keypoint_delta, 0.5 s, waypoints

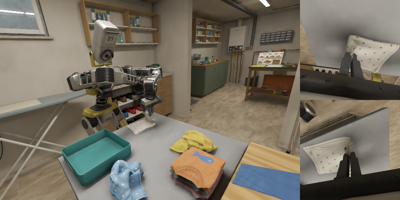R -67 375 915, 16 98 -10, 80 -7 60, 5. L -21 375 838, -3 98 18, -82 8 -56, 5. Base. Camera 460, -2 31 95, 100 7 0

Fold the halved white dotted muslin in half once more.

R460503472521499517512496511 L460503472513499511521493514 B500500500
